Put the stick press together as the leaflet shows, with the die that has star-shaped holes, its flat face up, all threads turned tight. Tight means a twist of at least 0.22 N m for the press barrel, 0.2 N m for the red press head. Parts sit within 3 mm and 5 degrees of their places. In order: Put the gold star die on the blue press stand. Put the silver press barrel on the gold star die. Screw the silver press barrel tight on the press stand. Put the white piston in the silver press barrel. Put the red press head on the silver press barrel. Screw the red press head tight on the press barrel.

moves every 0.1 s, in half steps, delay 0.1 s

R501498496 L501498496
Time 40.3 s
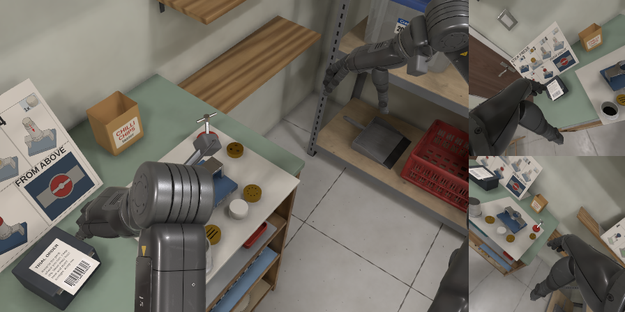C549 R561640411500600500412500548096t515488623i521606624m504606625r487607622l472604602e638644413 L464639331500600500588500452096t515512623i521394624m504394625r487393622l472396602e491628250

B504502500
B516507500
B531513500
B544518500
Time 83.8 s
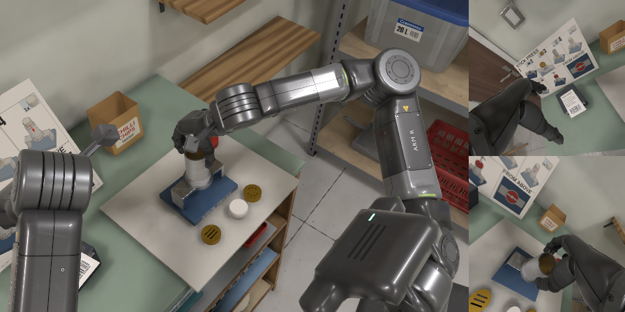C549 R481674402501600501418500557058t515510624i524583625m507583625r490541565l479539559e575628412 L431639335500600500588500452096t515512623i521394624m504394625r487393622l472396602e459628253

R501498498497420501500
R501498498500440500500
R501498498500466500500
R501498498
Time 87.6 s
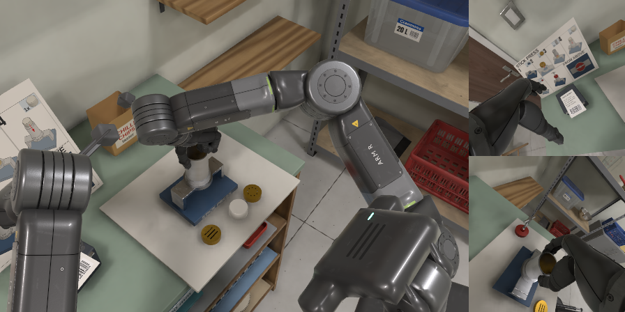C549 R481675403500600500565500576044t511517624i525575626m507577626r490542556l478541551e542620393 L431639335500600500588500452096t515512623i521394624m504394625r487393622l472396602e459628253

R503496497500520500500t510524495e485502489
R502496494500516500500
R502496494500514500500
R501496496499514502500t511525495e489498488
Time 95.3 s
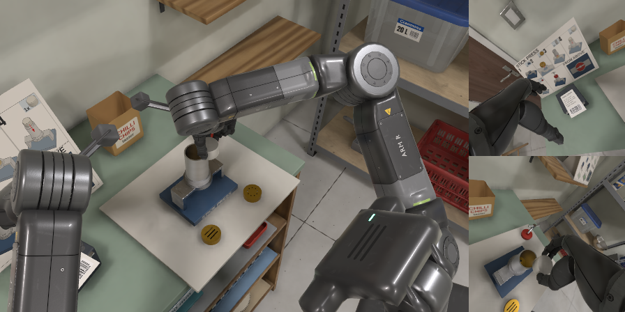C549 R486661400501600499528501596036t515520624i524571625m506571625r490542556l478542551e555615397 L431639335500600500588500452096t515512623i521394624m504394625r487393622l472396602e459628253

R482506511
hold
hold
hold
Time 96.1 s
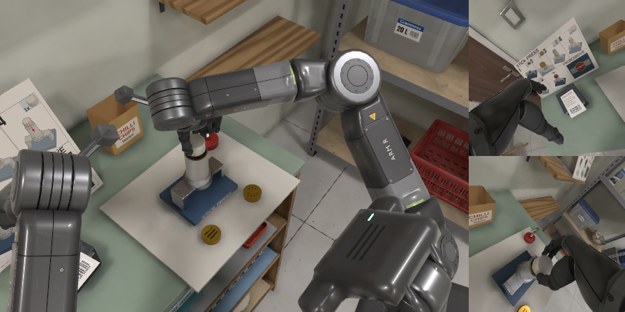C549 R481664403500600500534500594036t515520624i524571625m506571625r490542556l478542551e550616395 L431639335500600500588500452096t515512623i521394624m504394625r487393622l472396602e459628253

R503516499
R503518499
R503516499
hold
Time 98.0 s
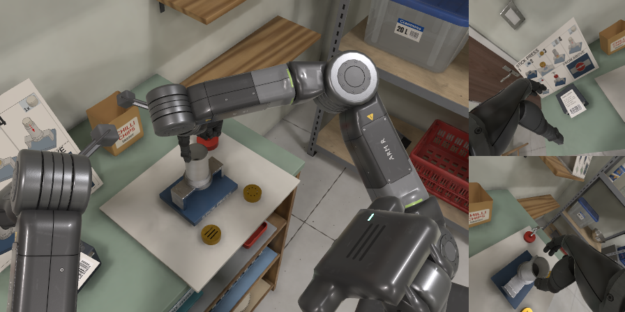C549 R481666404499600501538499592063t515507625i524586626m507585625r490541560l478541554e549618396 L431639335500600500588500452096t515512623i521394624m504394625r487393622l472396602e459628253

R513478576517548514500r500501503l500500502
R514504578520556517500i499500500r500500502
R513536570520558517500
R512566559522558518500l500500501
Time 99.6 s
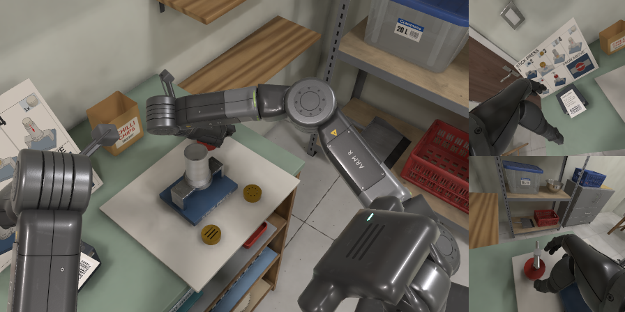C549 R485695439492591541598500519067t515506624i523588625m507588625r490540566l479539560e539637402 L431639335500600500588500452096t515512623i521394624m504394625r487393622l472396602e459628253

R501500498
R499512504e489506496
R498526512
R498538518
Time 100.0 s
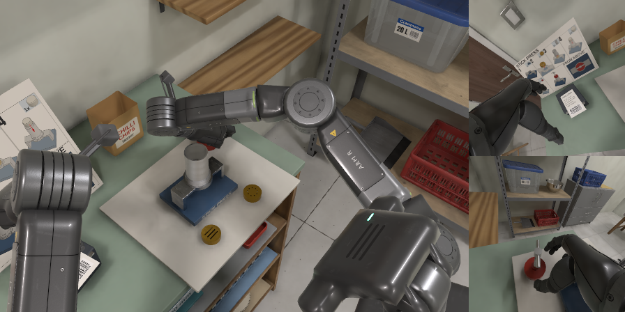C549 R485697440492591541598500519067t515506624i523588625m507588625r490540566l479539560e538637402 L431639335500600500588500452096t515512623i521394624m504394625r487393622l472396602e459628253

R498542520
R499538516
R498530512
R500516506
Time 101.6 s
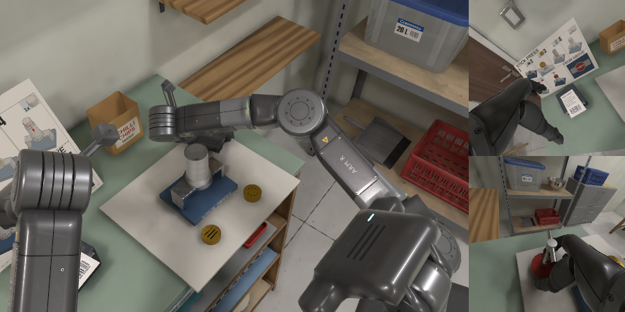C549 R484706444492591542598499519060t515509624i524581626m507586625r490540566l479539560e536644402 L431639335500600500588500452096t515512623i521394624m504394625r487393622l472396602e459628253

hold
Rt500502500i500499500m500499500
Rt500508500i500496500m499497500r500500499l500500499
Rt500514499i500493499m499494499r500500497l500500497
Rt501515498i499492499m499493499l501500497
R501498498i499491499m499491499r500500497
R501490496t501514499i499489499r500500497l501501497
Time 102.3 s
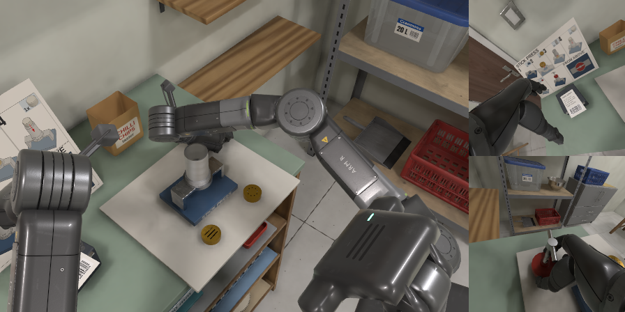C549 R484706444492591542598500519054t515513624i524582625m507583624r490540563l479539557e536644402 L431639335500600500588500452096t515512623i521394624m504394625r487393622l472396602e459628253

R501476496
R501450490t501514499r500500497
R501426484502498501500m500496500r500500497l500500498
R501406471504494501500
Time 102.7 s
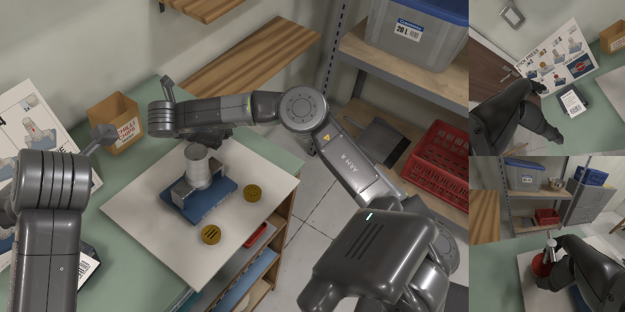C549 R484701443492591541598500519054t515512625i524580625m506581625r491540560l479540554e536642402 L431639335500600500588500452096t515512623i521394624m504394625r487393622l472396602e459628253

R500396462506492502500r500501497l500500498
R500392456508492502500
R500392454508492502500
R499394451506492502500r499501499l500501499e510444470
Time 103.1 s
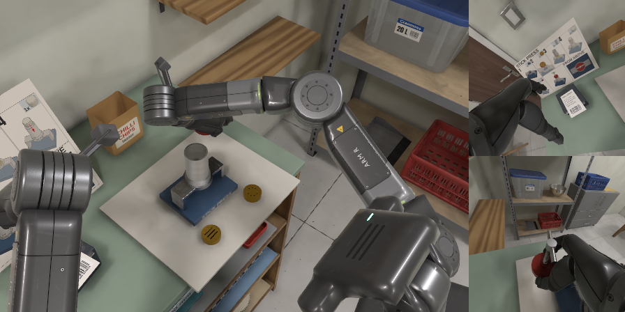C549 R484682437488589545597500524054t515512625i524580625m506581625r491541557l479540552e540631400 L431639335500600500588500452096t515512623i521394624m504394625r487393622l472396602e459628253

R500400449506492502500
R498420434506492502500
R499442420508492502500r500501499l500501499e501456465
R496470402508492501500e495460458
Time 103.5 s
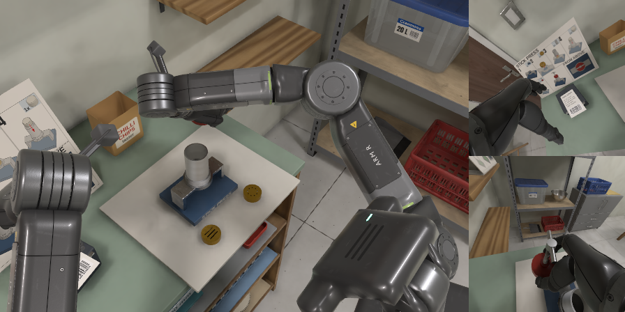C549 R483665426484587547595501530054t515512625i524580625m506581625r490542557l479541551e543621395 L431639335500600500588500452096t515512623i521394624m504394625r487393622l472396602e459628253

R497486394506492500500e490462455
R496500396504494501500e484474459
R496504408504494501500
R498508436
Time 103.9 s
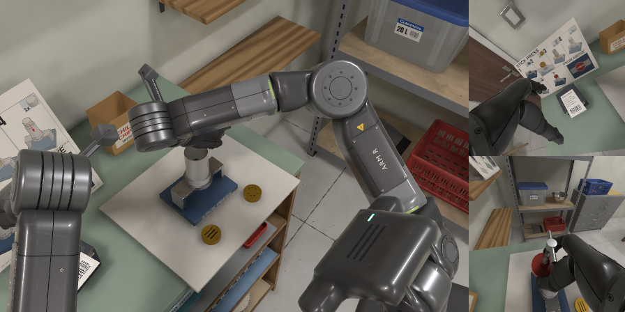C549 R482663407481584550594500534054t515512625i524580625m506581625r490542556l478542551e542613387 L431639334500600500588500452096t515512623i521394624m504394625r487393622l472396602e459628253

R500508462502498501500
R502506486
hold
hold
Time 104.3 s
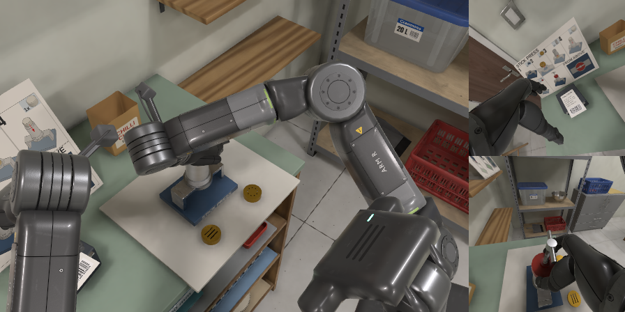C549 R482664400480584551593500536054t515512625i524580625m506581625r490542556l478542551e540612384 L431639335500600500588500452096t515512623i521394624m504394625r487393622l472396602e459628253

R503498499
hold
R503502499500496500500
R503508499501492503500
R503512499501492503500
R502512501
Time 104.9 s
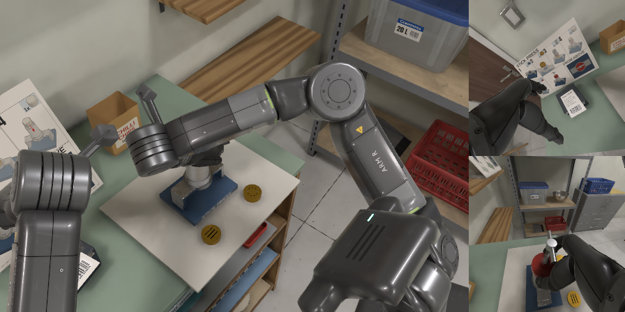C549 R482665400479584551593500538054t515512625i524580625m506581625r490542556l478542551e541613384 L431639335500600500588500452096t515512623i521394624m504394625r487393622l472396602e459628253

R501510503
R500506506
R499500508496500499500
R500498506491500495500
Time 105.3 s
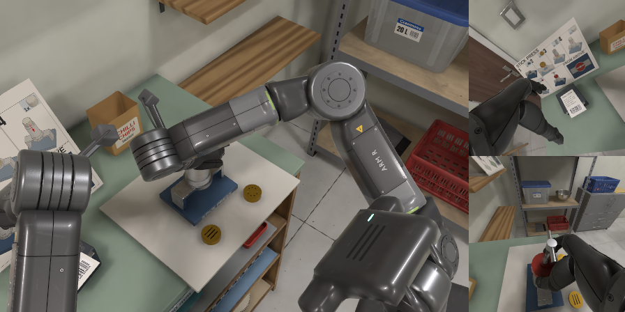C549 R481668401478583551592501539054t515512625i524580625m506581625r490542556l478542551e541613385 L431639335500600500588500452096t515512623i521394624m504394625r487393622l472396602e459628253

R499500504484500492500
R499500502482500492500t503515498i498490499m501495499r500501500
R500500500483500494500
hold
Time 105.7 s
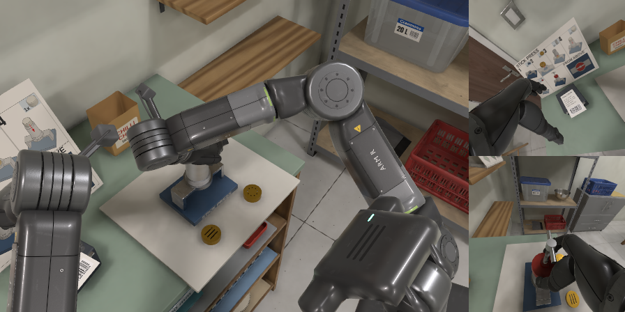C549 R481668402481588543592501539054t514512624i524580625m506581625r490543556l478542551e541615387 L431639335500600500588500452096t515512623i521394624m504394625r487393622l472396602e459628253

R503498499
hold
hold
R499498497500524500500e476500475
R499498497500546500500t502516498i499489499e457496450
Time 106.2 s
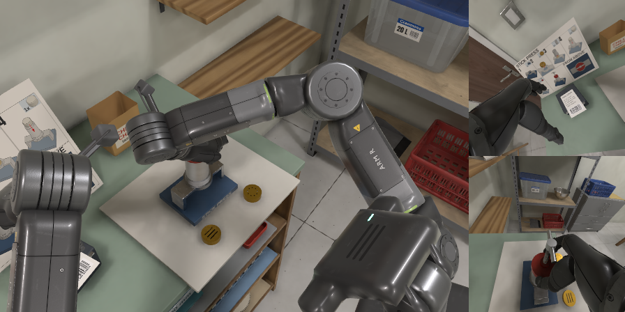C549 R481669402482590539592501539054t515513624i523581625m507581625r490543556l478542551e541615387 L431639335500600500588500452096t515512623i521394624m504394625r487393622l472396602e459628253

R497498497501554498500e449496437
R497498497502546501500e457498444
R499498497502528501500
hold
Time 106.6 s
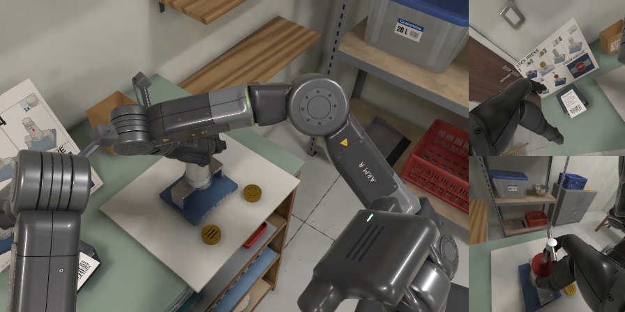C549 R481669402495590543599500511053t515513624i524581626m507581625r490543556l478542551e533614378 L431639334500600500588500452096t515512623i521394624m504394625r487393622l472396602e459628253

hold
hold
Rt501512499i499491499m500496499
R503498499502498501500t500504500i499497500m500499500
R503502497512498502500t500499500i500501500m500501500
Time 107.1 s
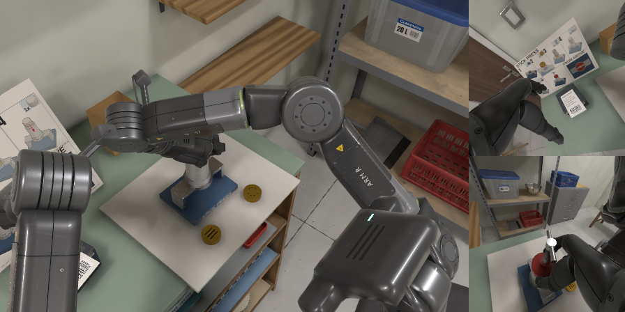C549 R481669402497590544600500505053t515513624i524581626m507581625r490543556l478542551e532615376 L431639335500600500588500452096t515512623i521394624m504394625r487393622l472396602e459628253

R504504495523496501500t500499500m500501500e497500495
R504506495527490502500t500498500i500502500m500502500e499502502
R504506495525480502500t500498500i500502500m500503500e507500511
R507502498518462504500t500497500i500504500m500504500
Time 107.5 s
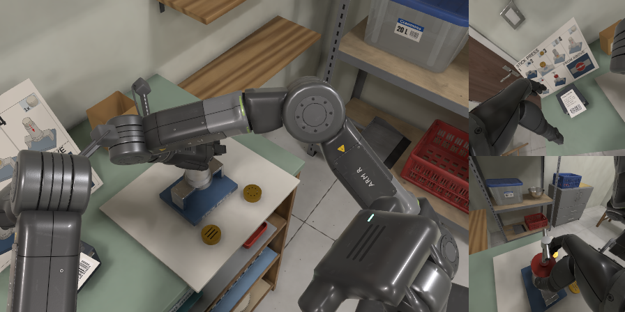C549 R481669402496585552600500508057t516511624i524582626m507582625r490543556l478542551e532614376 L431639334500600500588500452096t515512623i521394624m504394625r487393622l472396602e459628253

R508498501508442502500i500503500m500502500e550484542
R513496504502418501500t500498500r500499501l500500501e579478560
R513498506500400500500r500498503l500499503e603484576
R512498508500388500500r500499503l501497504e623508599
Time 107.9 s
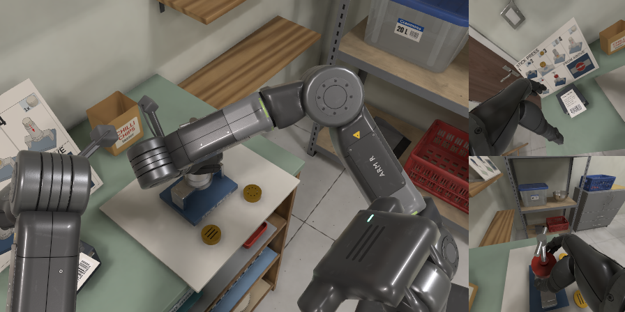C549 R481670402475580554591500542063t515508624i524586626m507586625r490543556l478542551e541611382 L431639334500600500588500452096t515512623i521394624m504394625r487393622l472396602e459628253

R510500508498384499500r500498506l500499504e632558630
R510500509498386499500r500500504l500499503e637600640
R506498513499384502500r500499503l500500502e645618621
R504496514501386503500r500500502l500500502e647612586
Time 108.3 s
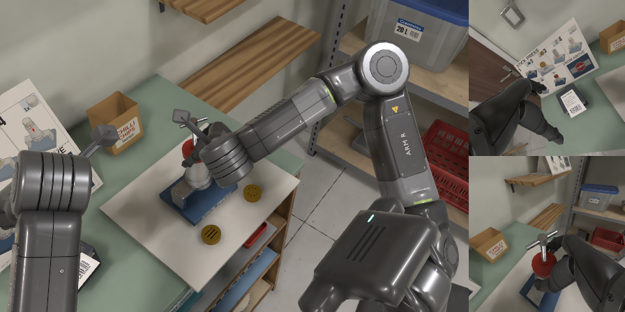C549 R481670402445581521537501593064t515507624i524586626m507586625r490541562l478540555e566619404 L431639334500600500588500452096t515512623i521394624m504394625r487393622l472396602e459628253

R502496513502386501500r500500502e637606558
R499498510500394500500r500500502l500500502e608592536
R497498510500404500500r500500502e573570520
R496498507499412502500
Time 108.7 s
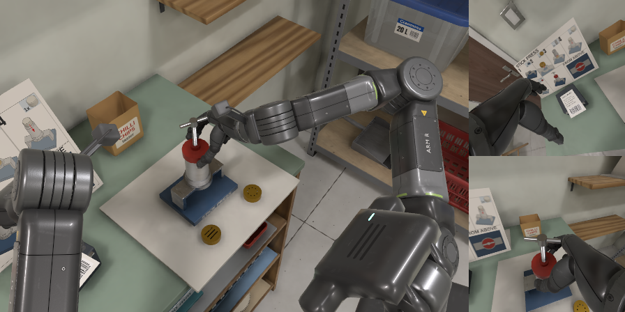C549 R482670403445580479465501594064t515507624i524586626m507586625r490541564l478540557e591638417 L432639335500600500588500452096t515512623i521394624m504394625r487393622l472396602e459628253

R494498506499416502500l501500501
R494498506498420499500l501500501
R490496505498418499500e462532513
R491496503498412499500e434532514
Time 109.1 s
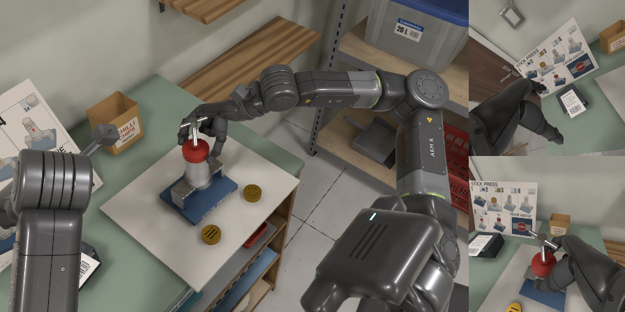C549 R482670403464580453421501561064t515507624i524586626m507586625r490541565l479539559e596646419 L431639335500600500588500452096t515512623i521394624m504394625r487393622l472396602e459628253

R491498501499420502500
R494496498499442504500
R497496495501464503500
R499496496500474500500e459532503
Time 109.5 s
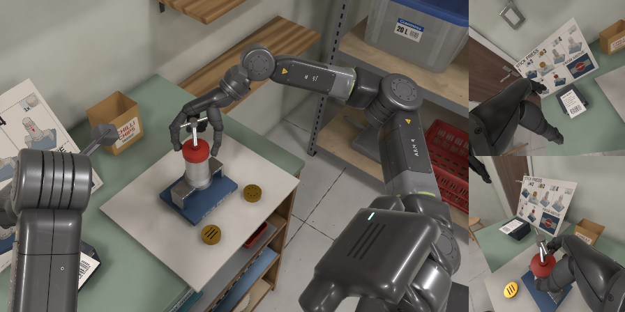C549 R481670404491580440401500516064t515507624i524586626m507586625r490541565l479539559e585651421 L431639335500600500588500452096t515512623i521394624m504394625r487393622l472396602e459628253

R499498497500484500500
Re478528503
hold
hold
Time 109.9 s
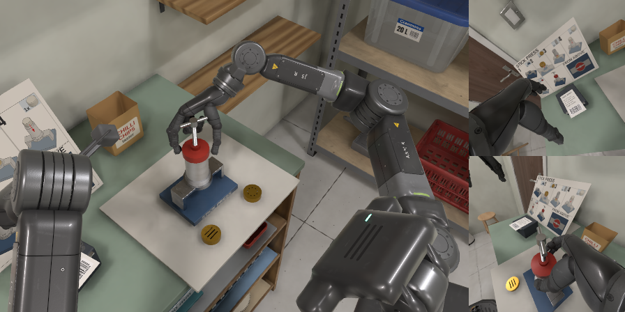C549 R481670404498580439400500504064t515507624i524586626m507586625r490541565l479539559e580655422 L431639335500600500588500452096t515512623i521394624m504394625r487393622l472396602e459628253

hold
Rt500504500i500496500m499496501
Rt500505500m499495501
Ri500496500m500495500
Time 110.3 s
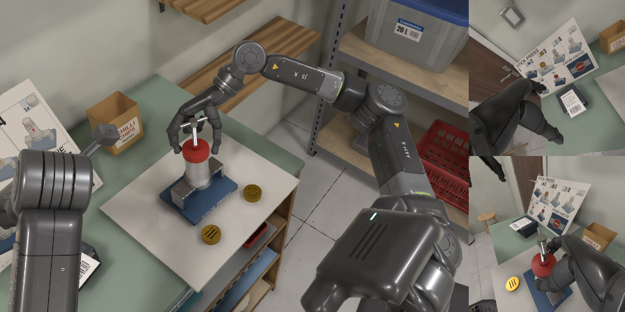C549 R481670404498580440400500504063t515508624i524586626m507585625r490541565l479539559e580656422 L431639335500600500588500452096t515512623i521394624m504394625r487393622l472396602e459628253

R503496497502502501500t500504500i500495500m500495500
R503496497502508501500t500499500m500499500
R503496497500516500500t500502500i500499500m500498500
R506496496500534500500t500508500i499497500m500495499r500500499l500500499
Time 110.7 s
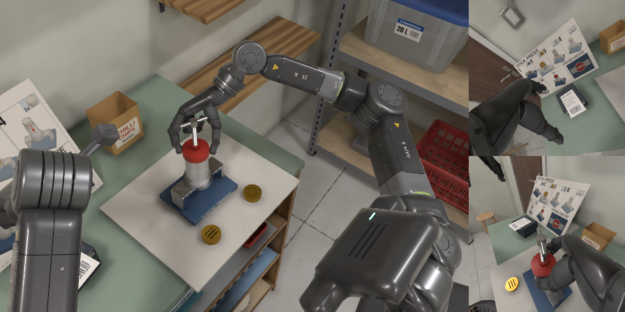C549 R481670404497580440400500505056t515511624i524582626m506582626r490541565l479539559e580656422 L431639335500600500588500452096t515512623i521394624m504394625r487393622l472396602e459628253

R509496497500554500500t501515498i499495499m500492498r500500497l500500497
R512498496500572500500t501517498i499493499m500492498
R511498493500580500500t501517498i499492499m500490498r500500497
R509498492500586500500i499491499r500500497l501501498
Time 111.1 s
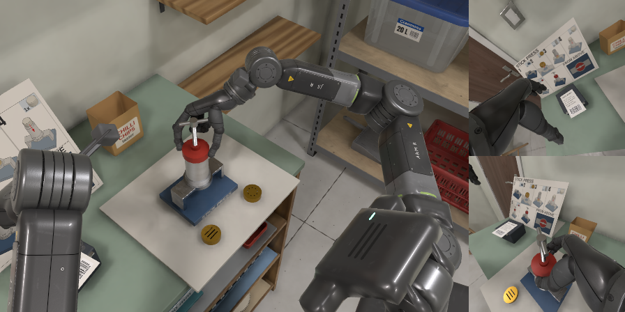C549 R481670404479580444407501536054t515513624i524582625m506581626r490541563l479540557e590655421 L431639335500600500588500452096t515512623i521394624m504394625r487393622l472396602e459628253

R509496490500586500500t501515498l501501498
R508496490500588500500r500500497l501501498
R506496487500594500500r500500497l500500498e455458496
R504496487500602500500
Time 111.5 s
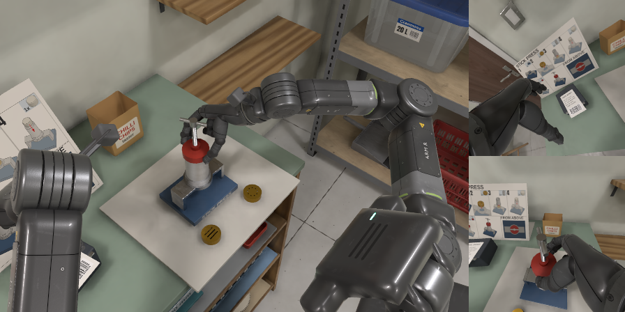C549 R482670403452580464440500580053t515513624i524581625m507581626r491541560l479540554e594653421 L431639335500600500588500452096t515512623i521394624m504394625r487393622l472396602e459628253

R505496485500608500500r499501497l500500498
R501496484500612500500
R499496483501612498500e348410444
R497498482501614498500t502516498r500501499l500501499e352388413
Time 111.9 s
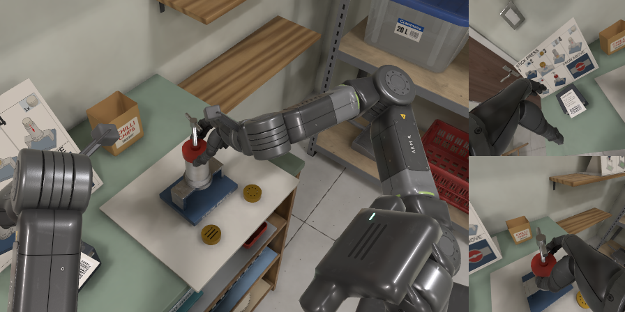C549 R482670403439579501504501600053t515513624i524581625m507581626r490541557l479541552e576642418 L431639335500600500588500452096t515512623i521394624m504394625r487393622l472396602e459628253

R495496484501614496500e366380389
R494498485501616498500e376392371
R491496489499610497500e390418367
R492496491500600500500e403450380
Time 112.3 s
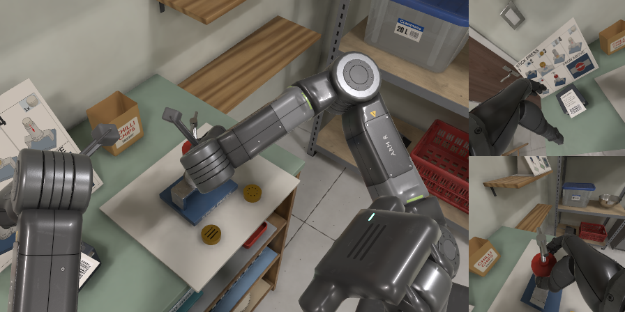C549 R482670402457580542570500571053t515513624i524581625m507581626r490542556l478542551e550622400 L431639335500600500588500452096t515512623i521394624m504394625r487393622l472396602e459628253

R492496493500584500500e419482406
R496494494500564500500e439496429
R497494495499538502500e462500454
hold
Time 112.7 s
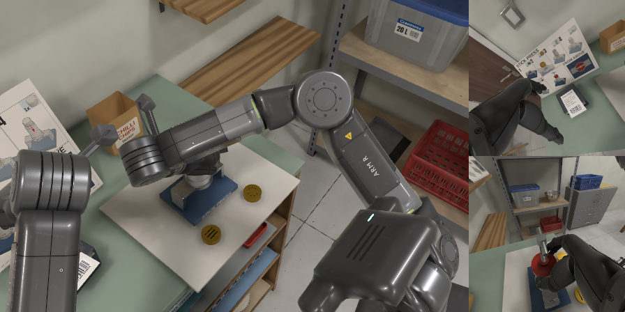C549 R481670402487580559598500522053t515513624i523581625m507581626r490542556l478542551e535615381 L431639335500600500588500452096t515512623i521394624m504394625r487393622l472396602e459628253

hold
hold
hold
R501496496t502511499i500495500m499493499r500501500
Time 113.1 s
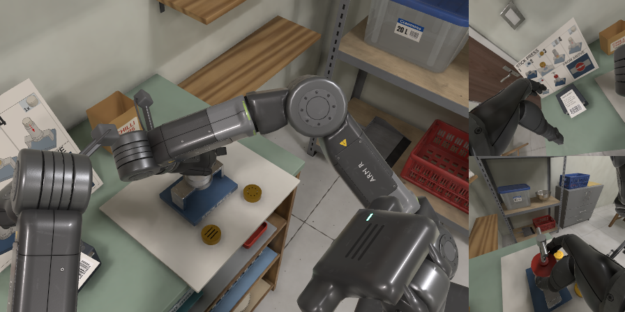C549 R481670402491580560599501515054t515513624i524581625m506581626r490542556l478542551e533615378 L431639335500600500588500452096t515512623i521394624m504394625r487393622l472396602e459628253

Rt500502500i500499500m500498500r500501500
R501496498500498500500t500499500i500501500m500501500r500499500
R503496499498494499500t500498500i500501500m500501500r500499500
R504496499500474500500t500498500i500502500m500502500
R508496501500448500500t500497500i500502500m500502500
R511498504500418500500t500497500i500503500m500504500
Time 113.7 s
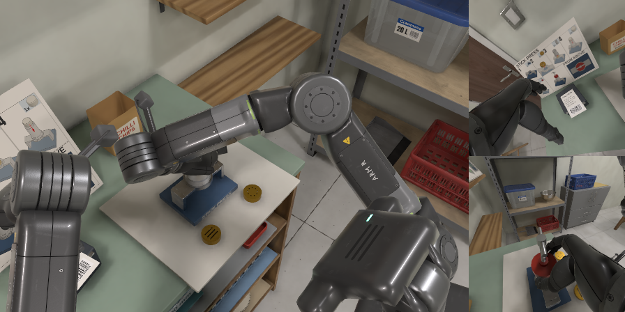C549 R481670401485580558597500525059t515510624i524584625m506584626r490542556l478542551e535614379 L431639334500600500588500452096t515512623i521394624m504394625r487393622l472396602e459628253

R513498506498398499500e605476566
R514500509498388499500i500501500m500502500r500499502l501498502e621510601
R512500508500388500500m500500499r500499506l500498505e628558628
R510500509500386500500l501498505e634600637
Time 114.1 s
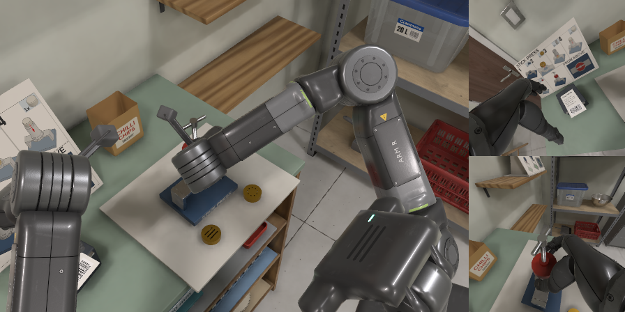C549 R482670402453580536561500579064t515508624i524586625m506587626r490541557l479540552e553610391 L431639334500600500588500452096t515512623i521394624m504394625r487393622l472396602e459628253

R504498512500388500500l500499503e643612616
R502494513499386502500r500500502l500500502e645622592
R503496511501388503500r500500502l500500502e635616563
R501496511501394503500
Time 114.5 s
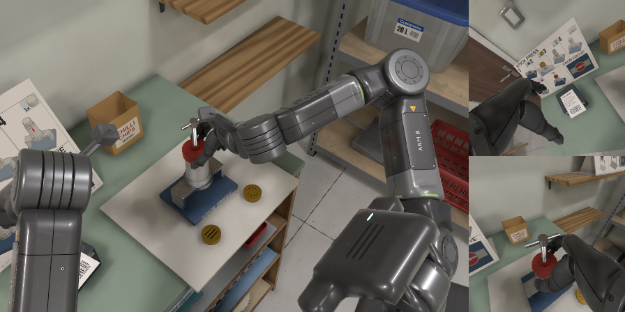C549 R481670402441580494491501600064t515508624i524586625m506586625r490540563l478539557e579629413 L431639335500600500588500452096t515512623i521394624m504394625r487393622l472396602e459628253

R497498510500404500500r500500502l500500502
R493498508498410499500r500500502
R494498506498416499500
R494496506499418502500l501500501
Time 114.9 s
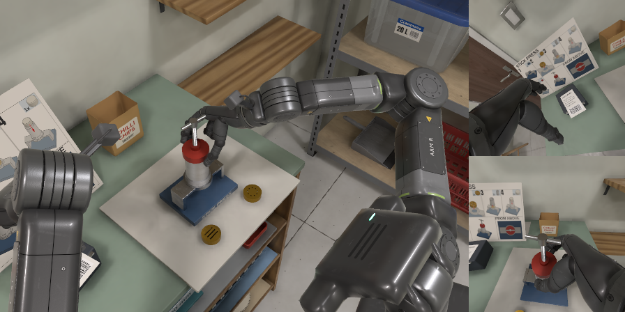C549 R482670403456581461434501575064t515508624i524586625m506586625r490540565l478539559e596645419 L431639335500600500588500452096t515512623i521394624m504394625r487393622l472396602e459628253

R492496506499418502500
R491496503497414501500
R490496499497422501500
R492496498499442502500
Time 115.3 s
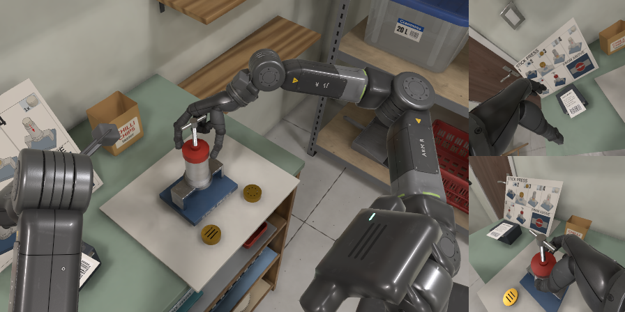C549 R481670404483580442405501530064t515508624i524586625m506586625r490541566l479539560e591649420 L431639335500600500588500452096t515512623i521394624m504394625r487393622l472396602e459628253

R497496497501460503500e448530506 Le499502502
R501496498502476501500
hold
R501498498500498500500
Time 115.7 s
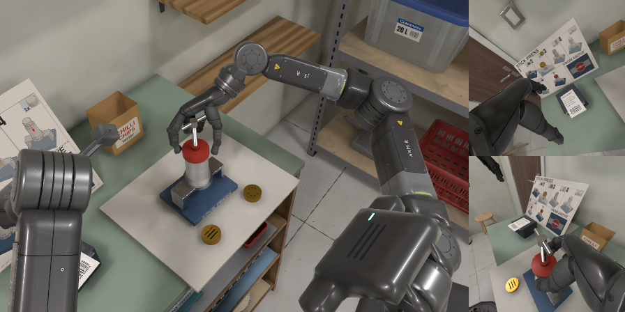C549 R481670404497580440400500505064t515508624i524586625m506586625r490541566l479539560e581653421 L431639335500600500588500452096t515512623i521394624m504394625r487393622l472396602e459628253

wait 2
Rt500505500i500495500m500495500
R501498498500502500500
Rt500505500i500495500m500495500
R501498496500502500500t500504500i500501500m500495500
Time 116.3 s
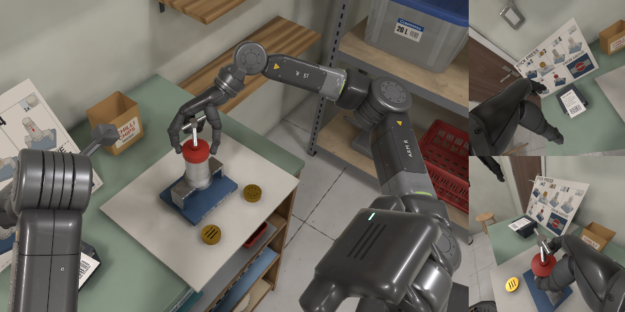C549 R481670404497580440400500506057t515511624i524583625m506582625r490541566l479539560e581653421 L431639335500600500588500452096t515512623i521394624m504394625r487393622l472396602e459628253

R501496496500506500500t500502500i500499500m500499500
R503496497500516500500t501508500i500496500m500497500r500500499l500500499
R506498496500534500500t501514499i499492500m500494499r500500497l500500497
R508498496502554501500t502517498i499492499m500493498
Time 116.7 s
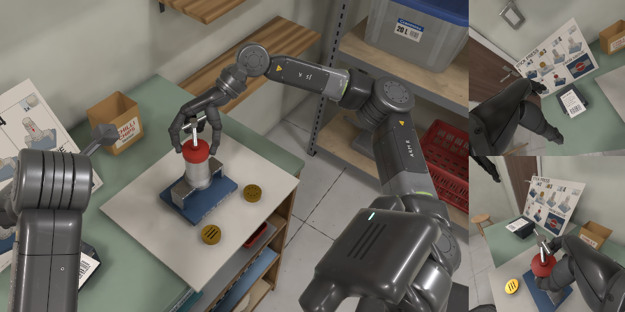C549 R481670404493580440401500512055t514512624i524582625m506582625r490541565l479539559e583653421 L431639335500600500588500452096t515512623i521394624m504394625r487393622l472396602e459628253

R510498495502570501500t502517498i499491499m500492498r500500497
R511498493501580498500m500491498r500500497l501501497
R509498490500586500500
R508498490500586500500t501516498r500500497
